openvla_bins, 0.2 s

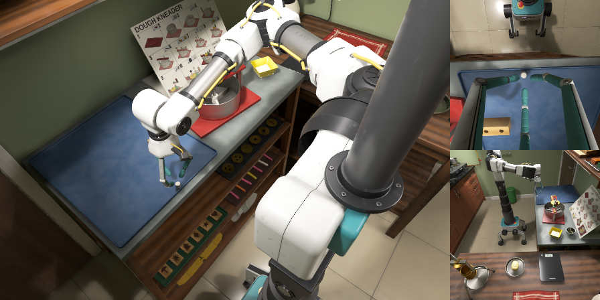R -160 84 948, 4 63 78, -94 28 -18, 30, tips 0 -21 200, 18 11 200, -19 11 199. Base. Camera 1677, -5 -63 -78

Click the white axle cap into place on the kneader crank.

129 134 137 128 128 128 44 128 128 128 128 128 128 128 128 128 128 128 128
